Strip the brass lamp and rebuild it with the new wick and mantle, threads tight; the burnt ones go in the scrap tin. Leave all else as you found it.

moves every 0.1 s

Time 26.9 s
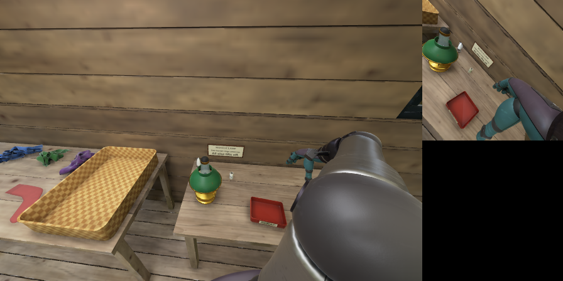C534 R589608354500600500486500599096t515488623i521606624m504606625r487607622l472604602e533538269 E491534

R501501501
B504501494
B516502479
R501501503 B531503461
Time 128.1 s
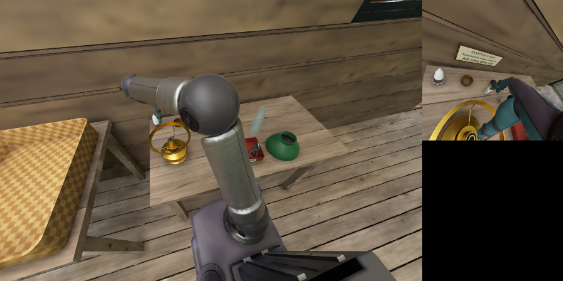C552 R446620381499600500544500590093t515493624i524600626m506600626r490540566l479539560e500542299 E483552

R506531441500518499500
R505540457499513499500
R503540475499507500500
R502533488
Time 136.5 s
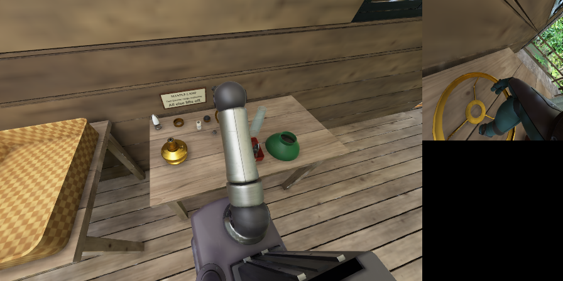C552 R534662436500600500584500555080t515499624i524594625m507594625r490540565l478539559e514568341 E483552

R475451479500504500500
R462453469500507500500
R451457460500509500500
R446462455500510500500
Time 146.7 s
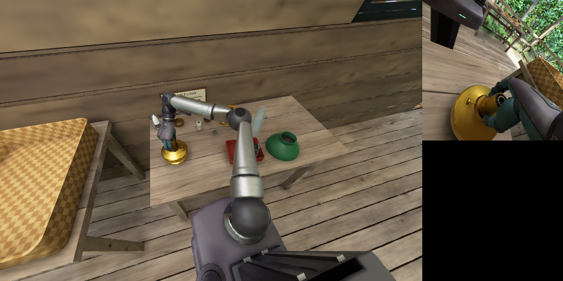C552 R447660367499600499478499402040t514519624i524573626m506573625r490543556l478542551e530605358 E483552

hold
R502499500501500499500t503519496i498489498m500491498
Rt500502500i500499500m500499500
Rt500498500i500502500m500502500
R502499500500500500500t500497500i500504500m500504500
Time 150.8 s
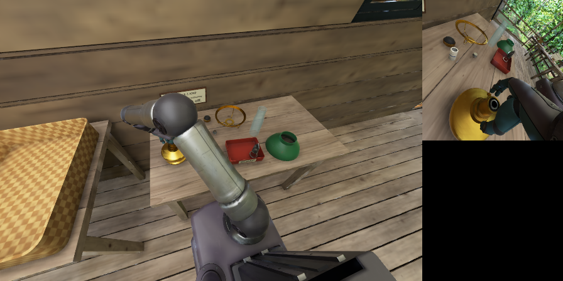C552 R448652367500600500600500508067t515506624i524588626m506588625r490540566l478539560e480559312 E483552

hold
hold
R501499499
Rt500505500i500496500m500495500
R501499499t500512500i500489500m500488500
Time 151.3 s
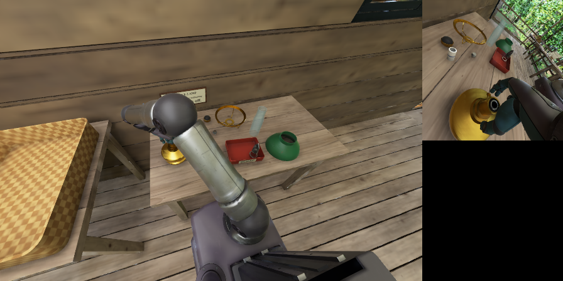C552 R448652367500600500600500507065t515507624i524587626m506586625r490540566l478539560e480559313 E483552

Rt500512500i500489500m500488500
Rt500511500i500489500m500488500
R502499500500499500500t500510500i500487500m500488500
Rt500509500i500488500m500489500
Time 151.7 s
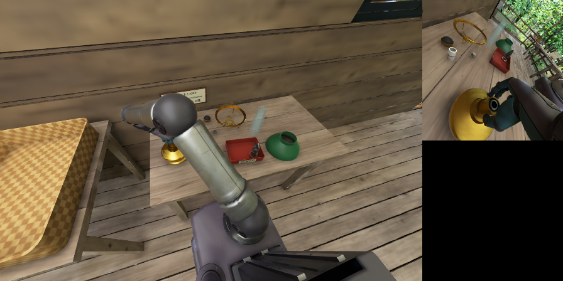C552 R448652367500600500600500507035t515521625i524571626m506570625r490540566l478539560e480559312 E483552

Rt500499500i500493500m500495500
R501500499500499500500t500506499i499496499m500497499
R501500499500498500500t502525493i498489496m500490495r500500498l501501498
R500500499500493500500t504540485i498482493m499483492r500500497
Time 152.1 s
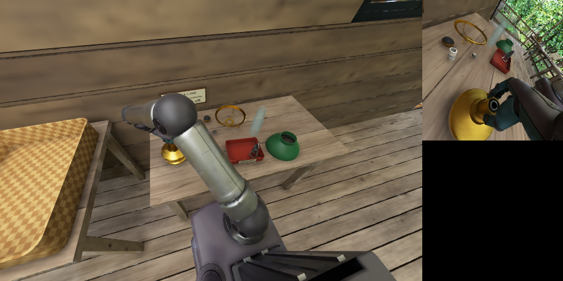C552 R448652367500600500600500509031t515521625i524567626m506567625r490540566l478539559e480559312 E483552

R501499499500487500500t505544481i497478492m499480491r500500497l501501497
R501499500500476500500t504544480i497477491m499479490r500500497
R502499499500465501500r500500497l500500498
R502499499500456501500t503543481r500500497l500500498e521477485
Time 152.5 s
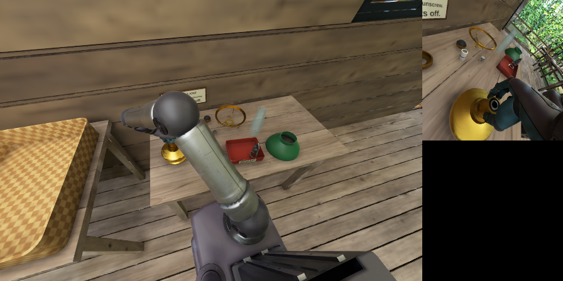C552 R448652367500600500595500532027t516524624i525566625m503566625r490540562l479540556e482555309 E483552

R502499499500450500500r500500497l500500498
R502499499500448500500t503541482i496478492m502480491r500500497l500501498
R502499499500447500500t502539484i496480493m502481492l500501498
R502499499501448500500t501537486i495481494m502482493r500501498l500501498
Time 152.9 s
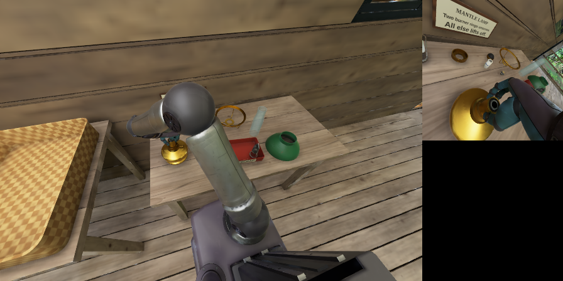C552 R448653367500600499562501579028t516523624i526566625m505566625r490540558l478541553e491547304 E483552

R502499499501449500500t501535487i495482494m500483493l500501498
R502499499500451500500t501534487i496483494m500484493r500501499
R503499499500452500500t500532489i497483495m500484494r499501499
R503499499500454500500t500531490r499501499
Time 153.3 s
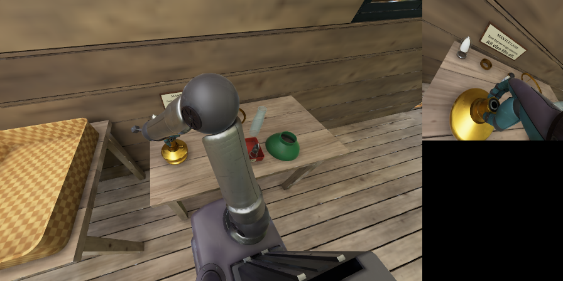C552 R447652367500600500509500600029t516523624i524567626m506567625r490542557l478542551e501542300 E483552

R503499499500455500500t500532489r500501499
R502499499500457500500t500531489m500485494r500501499
R502500499500458501500e533499517
R503500499500459501500t500535487i497480493m499482492
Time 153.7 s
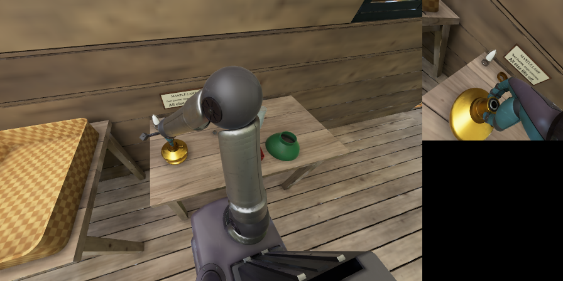C552 R447652367501600500459501591029t516523624i524567626m507567626r490543556l478542551e510539302 E483552

R503500499500461501500t501538484i497478492m499480491e547508536
R503500499500461500500t501539484e555516545
R503500499500461500500i497477492e563526552
R503500499499459501500
